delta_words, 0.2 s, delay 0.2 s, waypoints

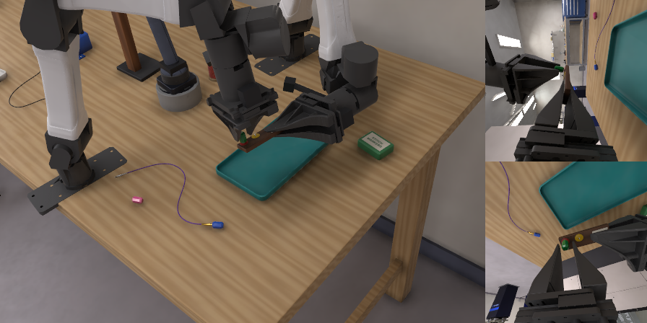R -63 597 698, 16 97 -19, 86 -4 51, 23. L -12 621 724, -81 2 -59, 15 97 -18, 7. Camera 1533, -7 69 72, 99 10 0

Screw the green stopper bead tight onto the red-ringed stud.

R right 0 tipnear 8 ccw 50 tipleft 10 L down 1 tipaway 0 close 7
